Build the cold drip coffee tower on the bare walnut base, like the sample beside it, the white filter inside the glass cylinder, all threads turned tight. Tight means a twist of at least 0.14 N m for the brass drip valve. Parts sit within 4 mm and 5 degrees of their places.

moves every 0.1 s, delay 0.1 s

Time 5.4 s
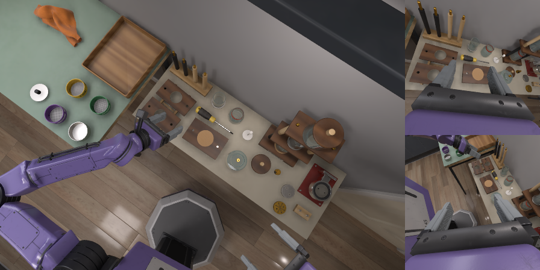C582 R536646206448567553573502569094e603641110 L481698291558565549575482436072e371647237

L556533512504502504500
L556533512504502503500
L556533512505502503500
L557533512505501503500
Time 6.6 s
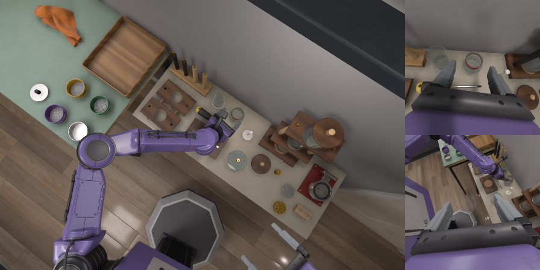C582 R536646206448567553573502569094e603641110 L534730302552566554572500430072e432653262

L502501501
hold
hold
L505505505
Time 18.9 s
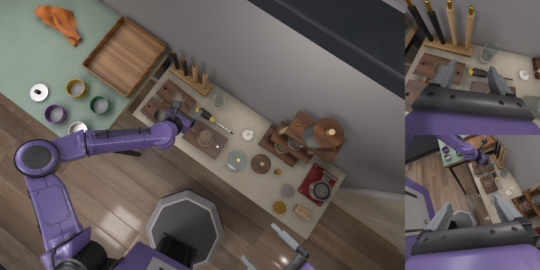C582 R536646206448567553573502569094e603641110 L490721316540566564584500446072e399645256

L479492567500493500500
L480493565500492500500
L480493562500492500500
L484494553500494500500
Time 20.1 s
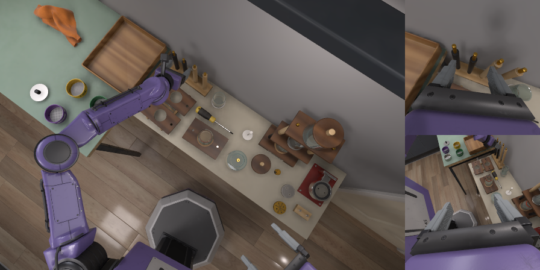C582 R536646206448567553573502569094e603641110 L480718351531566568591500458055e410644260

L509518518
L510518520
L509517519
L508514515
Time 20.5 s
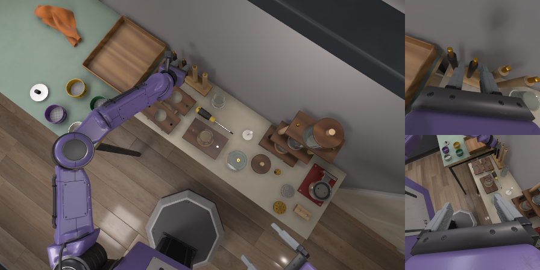C582 R536646206448567553573502569094e603641110 L483724358532566568591500458036e419650262

L505509509
hold
hold
hold
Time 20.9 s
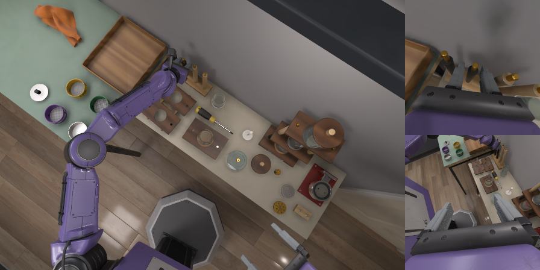C582 R536646206448567553573502569094e603641110 L485726360532566568591500458036e423653262

L500500501500500500464
hold
L500500500
hold
hold
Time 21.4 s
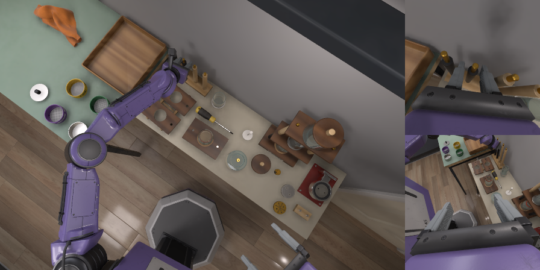C582 R536646206448567553573502569094e603641110 L485727360532566568591500458036e423653262

hold
hold
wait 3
L500490500
L499479498
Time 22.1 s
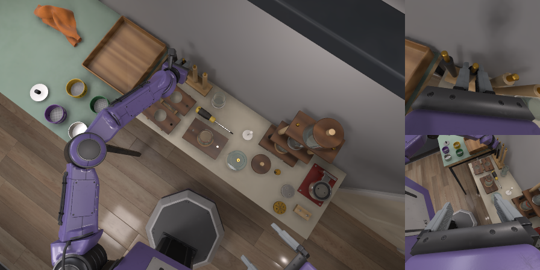C582 R536646206448567553573502569094e603641110 L485726360532566568591500458019e423653262

L497472490
L495472478500501500500
L495475463500502500500
L497478450
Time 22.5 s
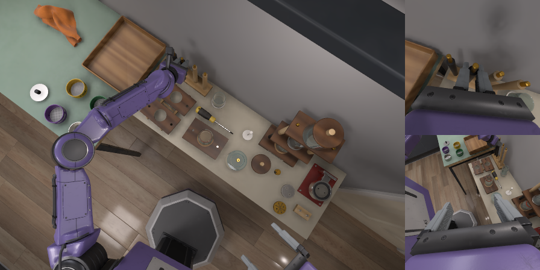C582 R536646206448567553573502569094e603641110 L483716354532566568590500457019e414644261

L504485441500503500500
L511492437
L516498435500503500500
L518500435
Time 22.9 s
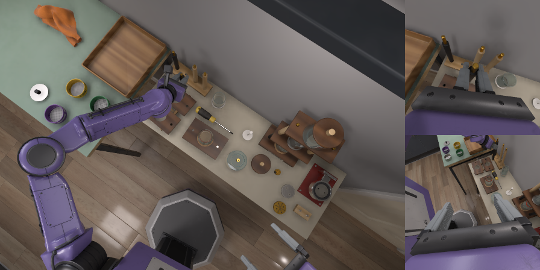C582 R535646206448567553572502569094e603641110 L485712333534565568589501455019e402639257

L515500435499502500500
L512500434499502500500
L510501435500503500500
L511504438500503500500
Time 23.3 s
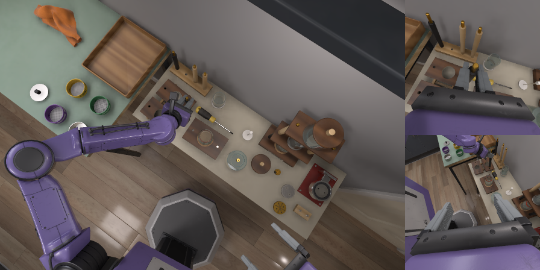C582 R536646206448567553573502569094e603641110 L490712310536566566588500452019e398638255

L510508449
L508513462
L505519478499501500500
L503522490
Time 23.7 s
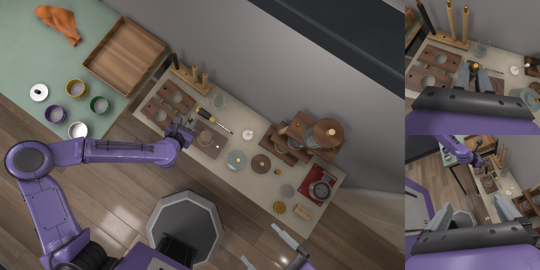C582 R536646206448567553573502569094e603641110 L493716295537566566587500451019e399639256

L500518497
hold
hold
hold
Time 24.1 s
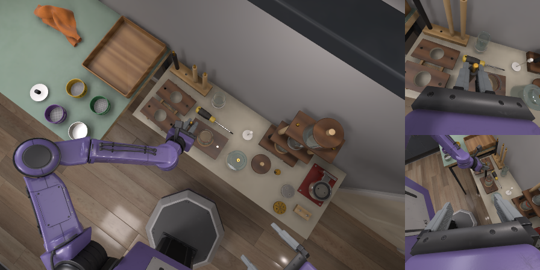C582 R536646206448567553573502569094e603641110 L493721294537566565587500450019e401641257

hold
L500502500
L500504500
L500506500
L500506499
L500507499
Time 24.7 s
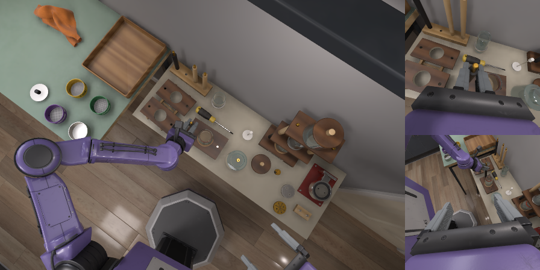C582 R536646206448567553573502569094e603641110 L493722294537566565587500450019e401642257

L500507500
L500507500
L500506500
L500506500
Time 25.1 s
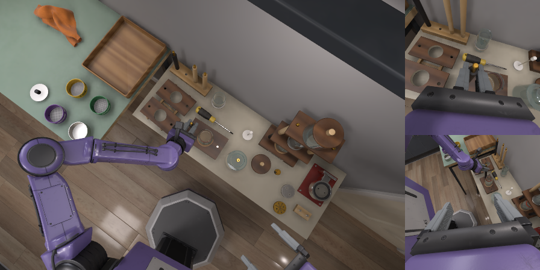C582 R536646206448567553573502569094e603641110 L493725294537566565587500450019e402643257

L499506500
hold
hold
hold
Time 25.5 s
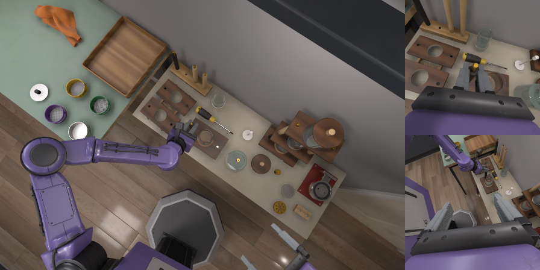C582 R536646206448567553573502569094e603641110 L493726294538565566587500450019e402644258

hold
L500500501500500500500
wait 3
L500500500
hold
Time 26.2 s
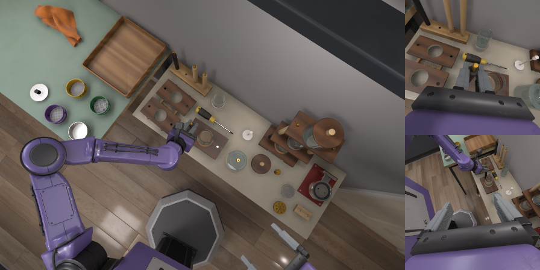C582 R536646206448567553573502569094e603641110 L493726294538566565587500450019e402644257

hold
hold
L500500500500500500517
hold
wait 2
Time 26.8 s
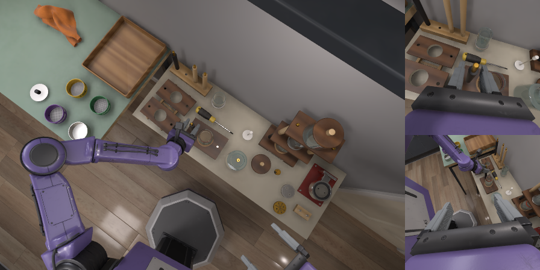C582 R536646206448567553573502569094e603641110 L493726294538566565587500450036e402644257

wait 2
L495493492
L491485484
L487477478
L486475478
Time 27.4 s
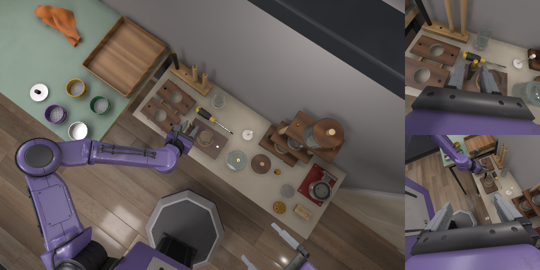C582 R536646206448567553573502569094e603641110 L490722290538566565587500450036e398642256

L484475487
L482477502499499500500
L479480522
L476483540
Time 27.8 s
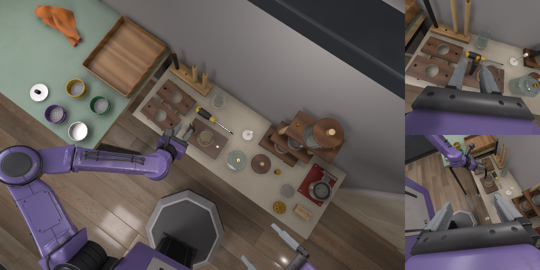C582 R536646206448567553573502569094e603641110 L484713289537566565587500451036e389639251

L478490553500499500500
L482497559500498500500
L487505562
L490509564
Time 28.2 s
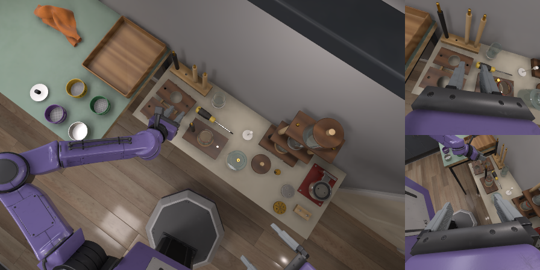C582 R535646206448567553573502569094e603641110 L478711309536566566588499452036e386639249

L490510564501499500500
L489509564501499500500
L489507564
L488507564500499500500
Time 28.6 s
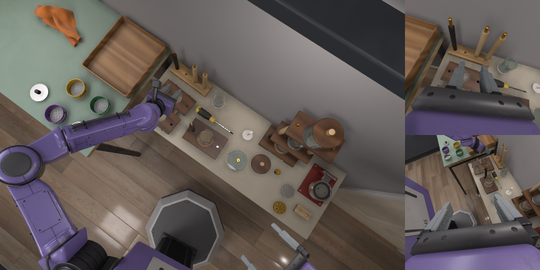C582 R536646206448567553573502569094e603641110 L474715332536566566588500453036e393640253

L489508563
L490508560500498500500
L492506551
L494504539
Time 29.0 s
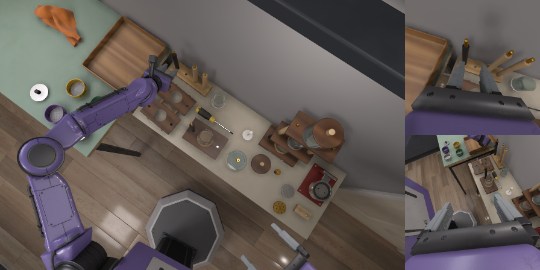C582 R536646206448567553573502569094e603641110 L470718353534566566589499454036e406641258

L497502523
L499501511501500500500
L500500503
hold
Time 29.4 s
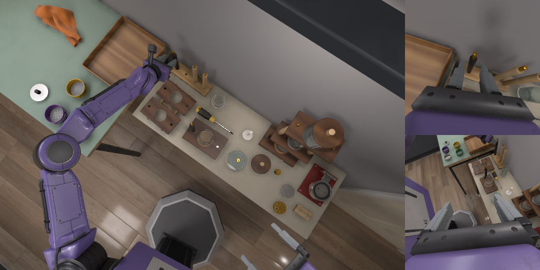C582 R536646206448567553573502569094e603641110 L470718359534566567589500454036e410643260

hold
L504506506
L507511513
L510516518
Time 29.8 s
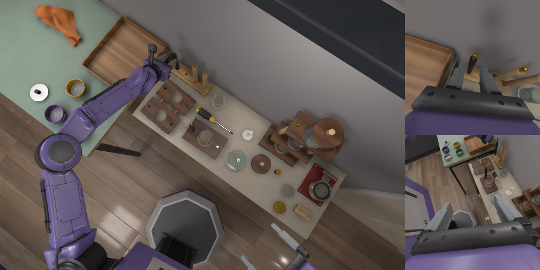C582 R535646206448567553573502569094e603641110 L470720361534566567589500454036e413645260

L511517520
L509516518
L507514515
L504509509
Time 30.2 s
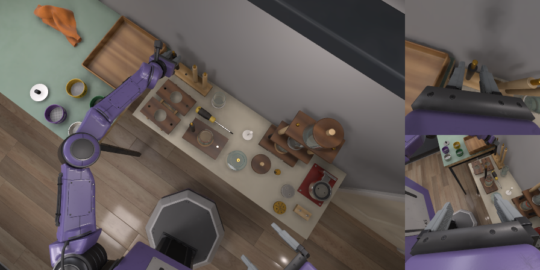C582 R536646206448567553573502569094e603641110 L474725367534566567589500454036e420656262

hold
hold
L500500500
hold
L500500500500500500464
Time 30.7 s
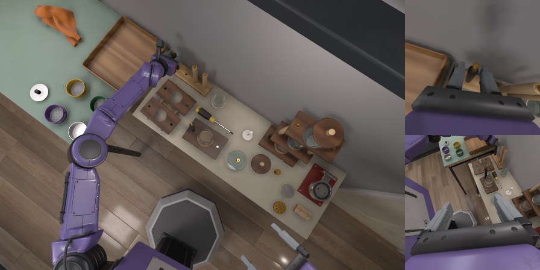C582 R536646206448567553573502569094e603641110 L474727368534566567589500454036e422658262

hold
hold
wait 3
L500489500
L501479498
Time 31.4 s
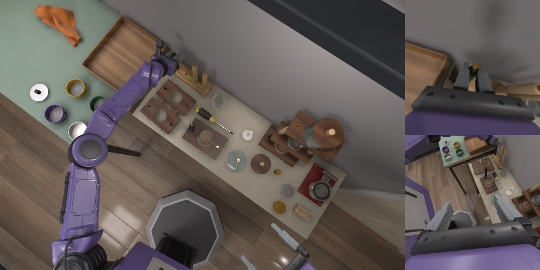C582 R536646206448567553573502569094e603641110 L474726368534566567589500454019e422658262

L505471489501501500500
L510471476500502500500
L517473460500503500500
L523477449500504500500
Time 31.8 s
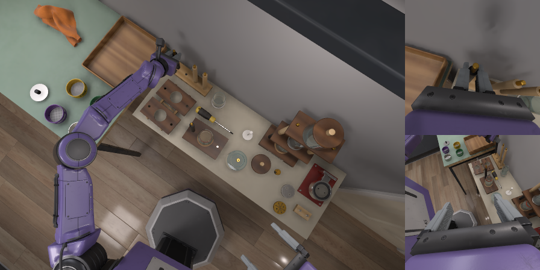C582 R536646206448567553573502569094e603641110 L478716362536565567588500453019e417645261

L531485443499505500500
L538492443499506500500
L542499445499505500500
L543502445500505500500
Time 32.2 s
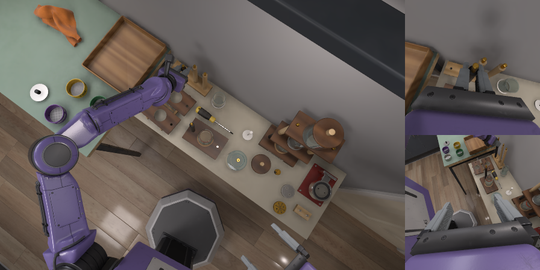C582 R536646206448567553573502569094e603641110 L489712342539566564585500448019e413634259

L541502443500505500500
L538501441500506500500
L536499440500506500500
L536499441500506500500
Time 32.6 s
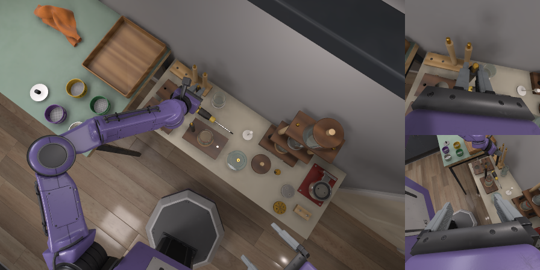C582 R536646206448567553573502569094e603641110 L503713321543566562582501442019e413634258

L539499442500506499500
L540501444500506500500
L538501443500507500500
L533501442500508500500
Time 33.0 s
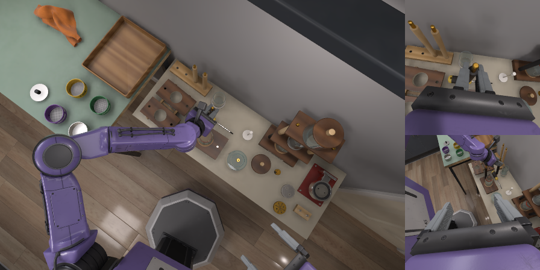C582 R536646206448567553573502569094e603641110 L516713301548566559577501436019e419633259

L522500440500509500500
L511502441499509500500
L501506451499507500500
L496512463500505500500
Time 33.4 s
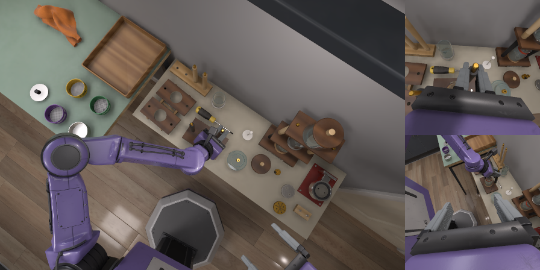C582 R536646206448567553573502569094e603641110 L522713281553566553570500429019e422632259

L496519479500503500500
L498523491
L499518497
hold
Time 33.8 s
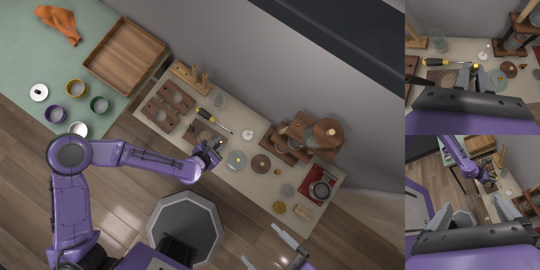C582 R536646206448567553573502569094e603641110 L521720275555566552569500427019e423636260

L500502500
hold
hold
hold
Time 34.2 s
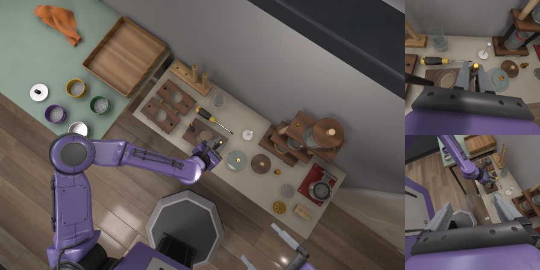C582 R536646206448567553573502569094e603641110 L521721275555566552568500427019e423636260

L500502500
L501504500
L501506500
L500506500
L500506500
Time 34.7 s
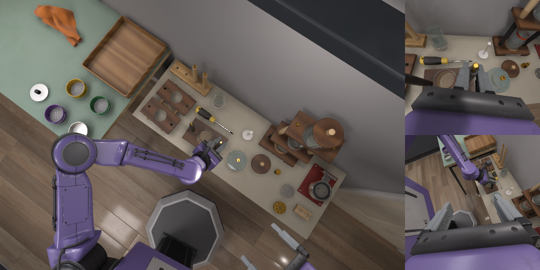C582 R536646206448567553573502569094e603641110 L521723275555566552568500427019e424638260

L500506500500500499500
L500507500
L500507500
L500507500
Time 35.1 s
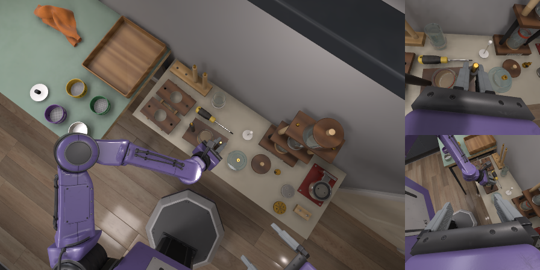C582 R536646206448567553573502569094e603641110 L521725275555565552569500427019e425640261

L500506500
L500504500
hold
hold
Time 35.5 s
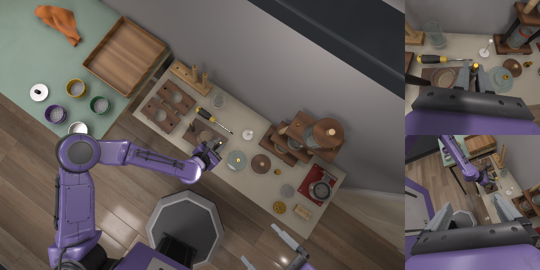C582 R535646206448567553573502569094e603641110 L521726275555565552568500427019e425640261

L500500500
hold
hold
L500500500
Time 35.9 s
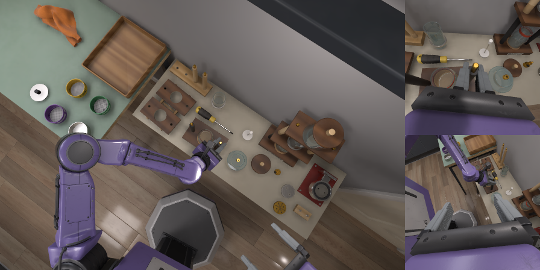C582 R536646206448567553573502569094e603641110 L521726275555565552568500427019e425640261

hold
hold
L500500500500500500517
hold
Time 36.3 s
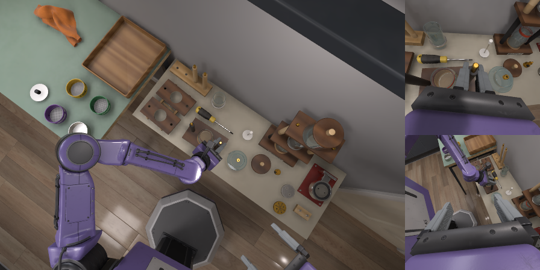C582 R536646206448567553573502569094e603641110 L521726275555565552568500427023e425640261

hold
hold
hold
hold
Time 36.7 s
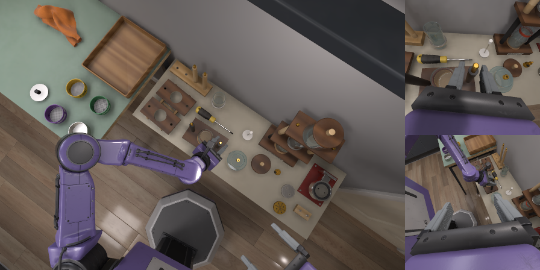C582 R536646206448567553573502569094e603641110 L521726275555565552568500427036e425640261

L494492494500500500540
L487484488500500500540
L482476483500500500531
L480476483
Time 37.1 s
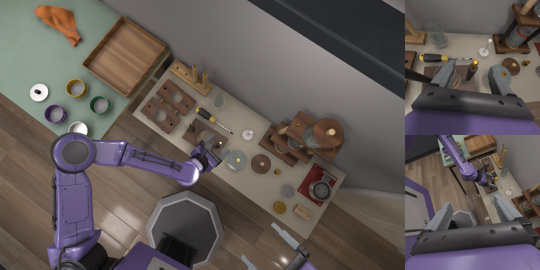C582 R536646206448567553573502569094e603641110 L518722272555565552568500427078e421637260

L476486490499499501500
L471499499
L463513510498498501500
L456522517498497502500
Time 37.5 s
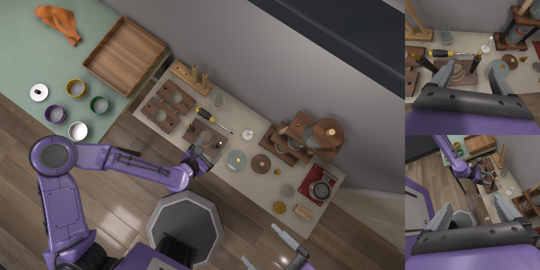C582 R536646206448567553573502569094e603641110 L508719271554566552569500428078e411635258

L450526522498496502500
L448528524498496502500
L448527525498497502500
L449527526498497502500
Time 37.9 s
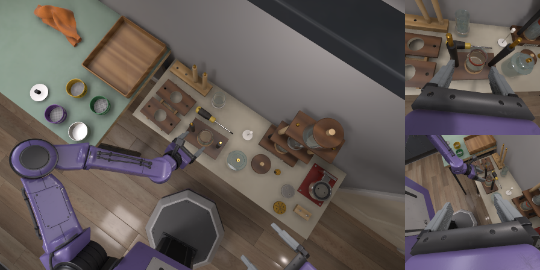C582 R536646206448567553573502569094e603641110 L490729279550569552572500431078e395641254

L449527527498497502500
L449527527498497502500
L450526527498497502500
L453524526498497502500
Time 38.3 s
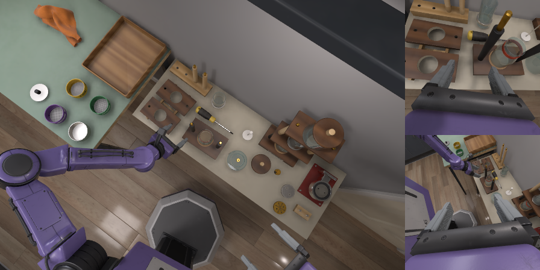C582 R536646206448567553573502569094e603641110 L472738289547571552575500433078e383645248

L460519522498497502500
L470514517
L482508509499498501500
L492504504
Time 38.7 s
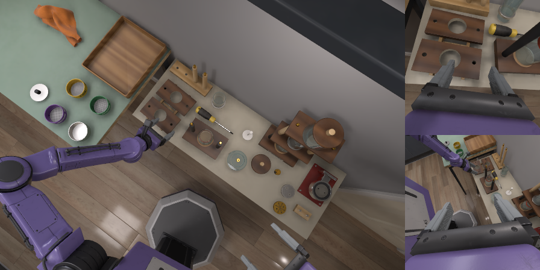C582 R536646206448567553573502569094e603641110 L461744295544573552576499435078e378648244

hold
hold
hold
L505507504
L509514509
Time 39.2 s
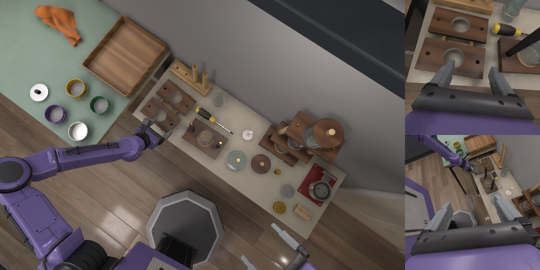C582 R536646206448567553573502569094e603641110 L460744295544573552577500436078e379648245

L512519514
L513521515
L513519514
L511516511
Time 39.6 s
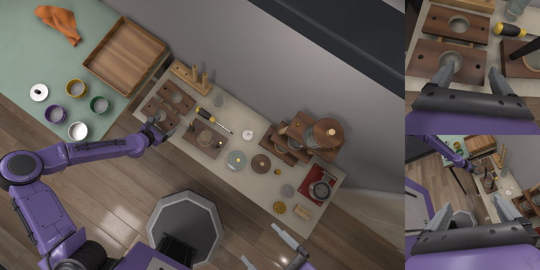C582 R536646206448567553573502569094e603641110 L464751300544573552577500436078e386651250

L507510507
hold
hold
hold
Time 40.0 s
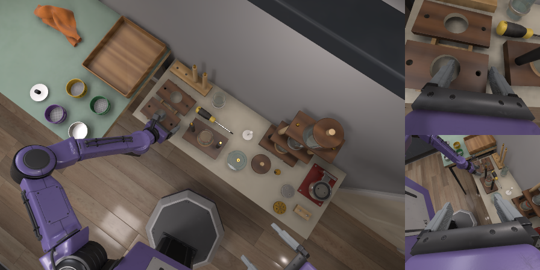C582 R536646206448567553573502569094e603641110 L467755302544573552577500436078e389653252

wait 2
L500500500500500500460
L500500500500500500460
L499500500500500500460
L499500500500500500490
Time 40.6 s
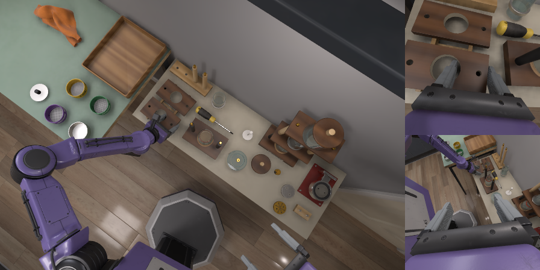C582 R536646206448567553573502569094e603641110 L467754302544573552577500436066e389653252

L499500500500500500490
L500500500500500500490
L500501500500500500490
L500501500500500500490
L500501500500500500490
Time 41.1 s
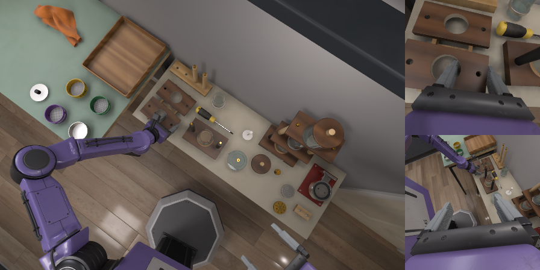C582 R536646206448567553573502569094e603641110 L467754302543573552577500436064e389653252

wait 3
L500492497
L502482493
L507469483500501500500
L511462473e492475493
L516457465
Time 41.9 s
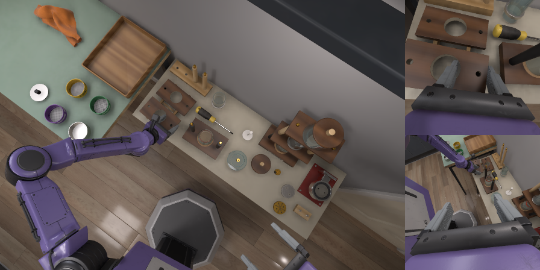C582 R535646206448567553573502569094e603641110 L468747299544573552576500435064e386647250

L519455463
L522453464500499500500
L524453466500498500500
L527452469500497500500
